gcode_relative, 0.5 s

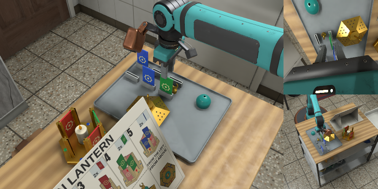R 751 67 931, 0 0 -100, -35 94 0, 30. Base. Camera 259 492 1581, 54 -35 -77, -56 -83 -2

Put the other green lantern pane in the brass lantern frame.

G91 G1 X0.5 Y2.0 Z-5.9
